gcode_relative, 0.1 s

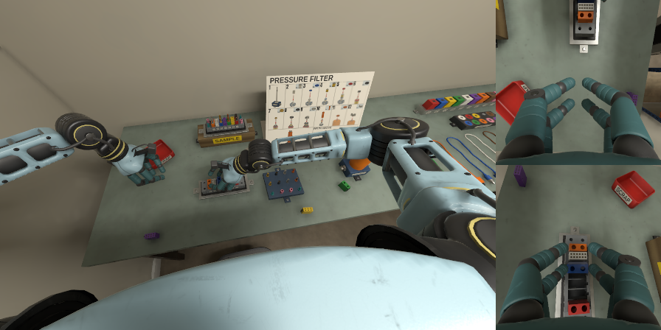R 405 49 82, 15 66 -74, 98 -3 17, 27, tips 19 -22 131, 19 22 131, -19 23 131, -19 -23 131. L 428 232 141, 0 -25 -97, -100 2 0, 9, tips 19 13 131, 19 -12 131, -19 -13 131, -19 13 131. Base. Head -11 58. Camera 121 -12 617, 52 -10 -85, -19 -98 0

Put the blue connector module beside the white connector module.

T1 G91 G1 X-1.0 Y-0.6 Z-0.4 A0.0 B0.0 C0.0 S27.5
T1 M100 (ring) 0.0 1.0 0.0
T2 G91 G1 X0.0 Y0.0 Z0.0 A0.0 B0.0 C0.0 S8.8
